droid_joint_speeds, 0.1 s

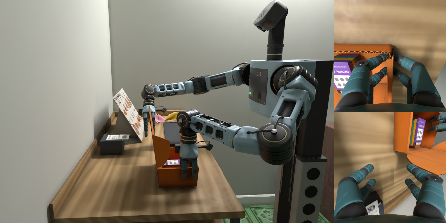R joints 71 30 -71 56 106 -77 -74, 595 -123 121, -3 60 -80, -2 80 60, 68, tips 19 -42 131, 19 42 131, -19 42 131, -19 -42 131. L joints 40 45 -52 107 58 -97 -40, 441 205 45, 0 0 -100, -3 100 0, 3, tips 19 9 130, 19 -10 130, -19 -10 131, -19 9 130. Torso joints 754. Base. Camera 547 1083 490, -3 -98 -22, -100 4 -1

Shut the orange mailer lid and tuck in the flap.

[-0.27, 0.61, -0.04, 1.37, -0.16, 0.57, 0.98, 0.39, 0.000, 0.000, 0.000, 0.000, 0.000, 0.000, 0.000, 0.000, 0.000, 0.000, 0.000, 0.000, 0.00, 0.00, 0.00, 0.00, 0.00, -0.01, 0.00, 1.00, 0.000, 0.000, 0.000, 0.000, 0.000, 0.000, 0.000, 0.000, 0.000, 0.000, 0.000, 0.000, -0.001, 0.000, 0.000, 0.00]
